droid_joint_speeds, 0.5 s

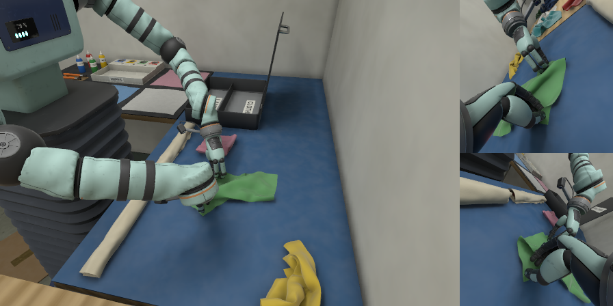R joints 48 22 -55 50 116 -72 -65, 471 -73 13, -1 4 -100, -17 98 4, 14, tips 13 27 104, 17 54 105, 3 54 105. L joints 40 31 -64 80 57 -40 17, 467 55 11, 3 -4 -100, -64 76 -5, 0, tips 13 -36 103, 17 -46 104, 3 -48 104. Torso joints 356. Base. Camera 662 -528 527, -21 79 -58, 97 25 0

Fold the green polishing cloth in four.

[0.00, 0.00, 0.00, 0.01, -0.01, 0.01, 0.01, 0.99, 0.003, 0.020, -0.006, 0.000, -0.012, -0.004, 0.000, -0.008, -0.003, 0.00, 0.00, 0.00, 0.01, -0.01, 0.00, 0.00, 1.00, 0.000, 0.000, 0.000, 0.000, 0.000, 0.000, 0.000, 0.000, 0.000, 0.000, 0.000, 0.000, 0.000]
